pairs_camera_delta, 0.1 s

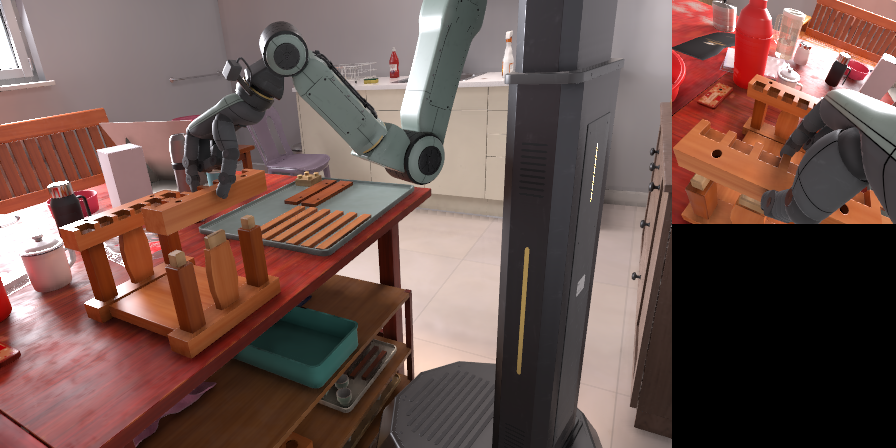R -220 -66 806, -10 99 9, -85 -13 52, 27, tips 19 24 149, 19 87 150, 8 54 76, -13 52 67. Base. Camera 469, -9 -93 -36

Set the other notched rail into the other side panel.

position x=+2 y=+19 z=-15 rotation rx=-0.4 ry=-0.2 rz=-0.2 grip=-15 thumb thumb_x=+1 thumb_y=+23 thumb_z=-5 index index_x=+3 index_y=-23 index_z=-5 middle middle_x=+0 middle_y=-1 middle_z=+1 ring ring_x=+0 ring_y=+0 ring_z=+0 | base forward=+0 left=+0 turn_left=+0.0
